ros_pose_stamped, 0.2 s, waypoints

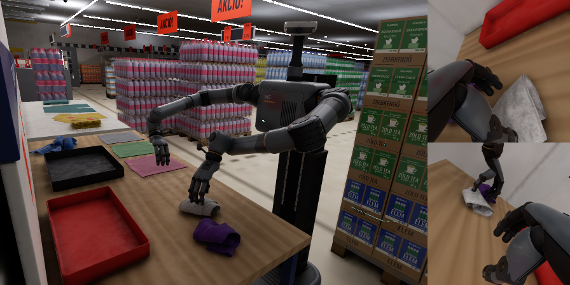R 514 -327 102, 10 33 -94, 26 90 34, 50, tips 17 13 123, 27 80 125, 6 80 125, -16 80 121. L 517 -29 69, 0 0 -100, -92 -40 0, 70, tips 17 -4 123, 27 -90 125, 6 -90 124, -16 -90 122. Base. Camera 1026 654 537, -61 -74 -29, -78 63 4
right_pose: {position: {x: 0.5144, y: -0.3269, z: 0.1015}, orientation: {x: 0.139, y: 0.975, z: 0.172, w: 0.024}}
right_gripper: {position: 0.0502}
right_thumb: {thumb_x: 0.0166, thumb_y: 0.0134, thumb_z: 0.1233}
right_index: {index_x: 0.0266, index_y: 0.0799, index_z: 0.1246}
right_middle: {middle_x: 0.0056, middle_y: 0.0802, middle_z: 0.1246}
right_ring: {ring_x: -0.0155, ring_y: 0.0800, ring_z: 0.1209}
left_pose: {position: {x: 0.5167, y: -0.0287, z: 0.0687}, orientation: {x: -0.835, y: 0.549, z: -0.001, w: 0.001}}
left_gripper: {position: 0.0698}
left_thumb: {thumb_x: 0.0166, thumb_y: -0.0035, thumb_z: 0.1233}
left_index: {index_x: 0.0275, index_y: -0.0898, index_z: 0.1246}
left_middle: {middle_x: 0.0056, middle_y: -0.0899, middle_z: 0.1245}
left_ring: {ring_x: -0.0164, ring_y: -0.0900, ring_z: 0.1215}
base: {forward: 0.0000, left: 0.0000, turn_left: 0.000}

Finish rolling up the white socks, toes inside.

right_pose: {position: {x: 0.5140, y: -0.3260, z: 0.1012}, orientation: {x: 0.132, y: 0.976, z: 0.171, w: 0.026}}
right_gripper: {position: 0.0498}
right_thumb: {thumb_x: 0.0166, thumb_y: 0.0131, thumb_z: 0.1233}
right_index: {index_x: 0.0262, index_y: 0.0801, index_z: 0.1246}
right_ring: {ring_x: -0.0152, ring_y: 0.0802, ring_z: 0.1209}
left_pose: {position: {x: 0.5139, y: -0.0290, z: 0.0627}, orientation: {x: -0.835, y: 0.550, z: 0.000, w: 0.000}}
left_gripper: {position: 0.0827}
left_thumb: {thumb_x: 0.0166, thumb_y: 0.0023, thumb_z: 0.1233}
left_index: {index_x: 0.0282, index_y: -0.0957, index_z: 0.1246}
left_middle: {middle_x: 0.0056, middle_y: -0.0966, middle_z: 0.1245}
left_ring: {ring_x: -0.0171, ring_y: -0.0964, ring_z: 0.1209}
